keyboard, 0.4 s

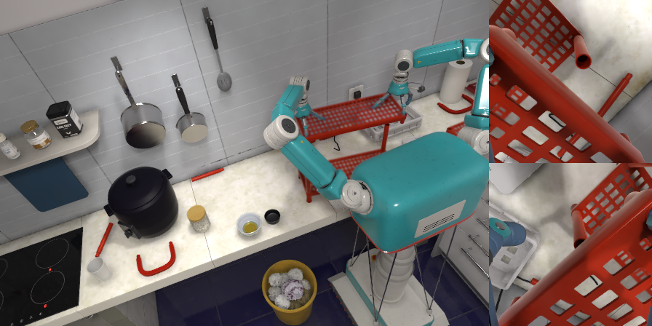R 504 962 1214, -1 100 0, -99 -1 -14, 126, tips 0 -52 122, 72 0 122, 0 100 105, -79 0 119. L 91 961 1155, 0 100 0, -99 0 -14, 126, tips 0 98 105, 72 0 122, 0 -99 106, -78 0 120. Base. Camera 1297, -12 70 71, 99 17 0

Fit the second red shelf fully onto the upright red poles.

R> a5 f22 s60 L> a5 f23 s58 middle 0 -2 -1
